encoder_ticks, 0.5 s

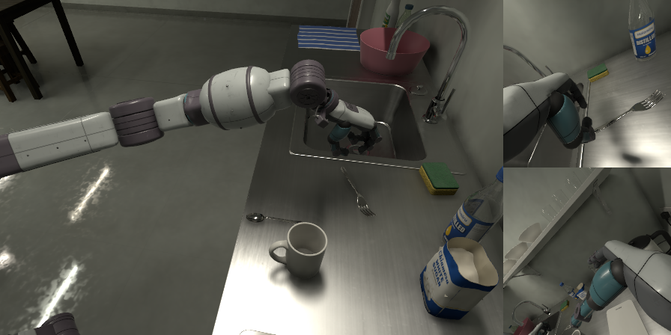R joints 30 63 77 141 -110 91 -72, 449 -518 368, 88 40 -24, 42 -91 3, 119, tips 21 -14 152, 30 130 154, 6 130 155. L joints 120 1 -60 49 52 -66 19, 1028 -162 70, 11 -7 -99, -90 42 -13, 11, tips 24 -36 133, 26 -81 135, 8 -54 93. Torso joints 285. Camera 427 -552 637, 41 60 -68, 82 -57 0
2386,2766,2922,3650,791,3082,1223,119,21,-14,152,30,130,154,6,130,155,3414,2057,1368,2611,2641,1302,2259,11,24,-36,133,26,-81,135,8,-54,93,285

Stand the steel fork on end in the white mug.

2386,2765,2921,3650,792,3081,1223,119,21,-14,152,30,130,154,6,130,155,3410,2052,1364,2607,2637,1305,2256,12,24,-35,133,26,-81,135,8,-54,93,285
